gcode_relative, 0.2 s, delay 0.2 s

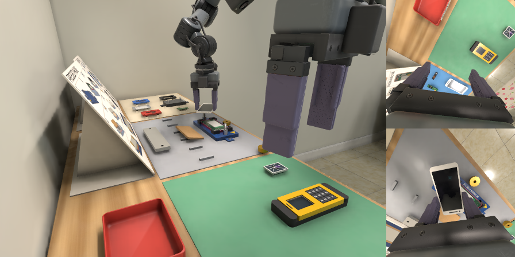R 279 -222 77, 0 0 -100, -67 74 0, 54. L 549 327 216, 5 -3 -100, -98 -18 -4, 94. Base. Camera 776 464 311, -50 -79 -35, -83 55 -5

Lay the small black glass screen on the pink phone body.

T1 G91 G1 X0.8 Y14.3 Z-0.2 A0.0 B-0.1 C8.2 S43.9
